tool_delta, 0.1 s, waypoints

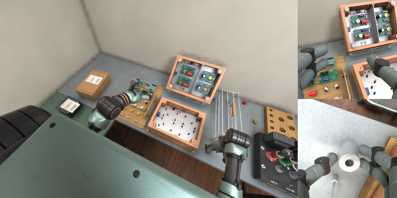R 370 754 150, 0 100 0, -100 0 10, 30, tips 0 -24 145, 12 24 146, -12 23 147. L -15 488 402, 57 38 73, 76 10 -64, 59, tips 0 39 146, 12 -37 147, -12 -37 147. Base. Camera 1609, 0 83 56, 100 0 0

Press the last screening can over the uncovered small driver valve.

R500500500500500500489t500507500i500495500m500494500 L500500500500500500501t500500501i500500500m500500500 B500500500
